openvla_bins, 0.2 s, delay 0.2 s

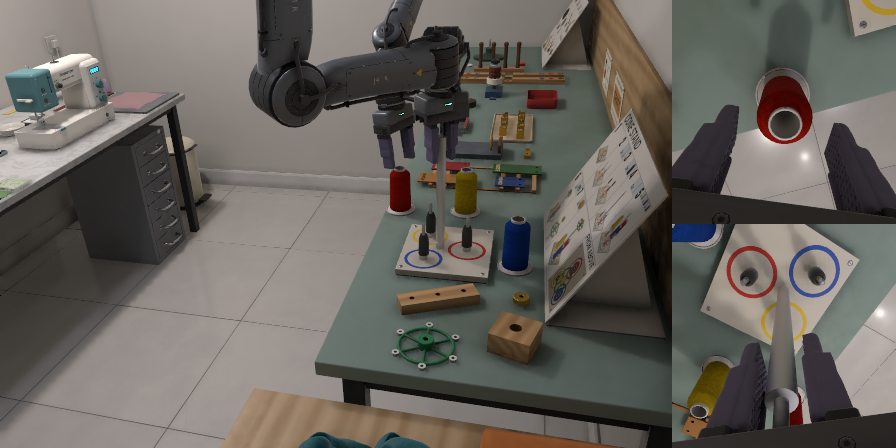R 207 -138 1210, 7 88 47, -91 24 -33, 29. L 150 -156 1456, 17 91 37, -68 39 -63, 66. Base. Camera 688, -7 -88 -47

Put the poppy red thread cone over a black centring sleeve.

128 128 128 122 48 85 80 128 128 128 128 128 128 180 128 128 128
